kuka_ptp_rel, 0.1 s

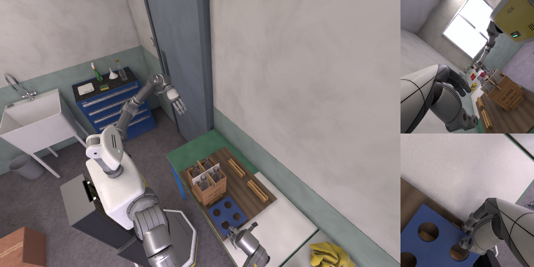R joints -18 68 5 108 -96 79 -77, 366 -404 41, 9 81 -57, -6 -57 -82, 5, tips 16 37 135, 25 59 136, 6 58 136, -11 61 132. L joints 47 66 -6 109 135 -82 -50, 531 230 405, 12 -47 -87, 27 86 -43, 49, tips 13 -18 134, 25 -83 136, 6 -84 135, -12 -84 132. Torso joints 741. Base. Camera 126 -576 1135, 38 57 -73, 78 -62 -8

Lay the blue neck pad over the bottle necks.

R: GRIP(0.0)
R: SET_thumb({thumb_x 0.9, thumb_y 8.5, thumb_z -4.0})
R: SET_index({index_x -1.0, index_y -3.9, index_z -2.2})
R: SET_middle({middle_x 0.0, middle_y -2.0, middle_z -1.3})
L: GRIP(49.5)
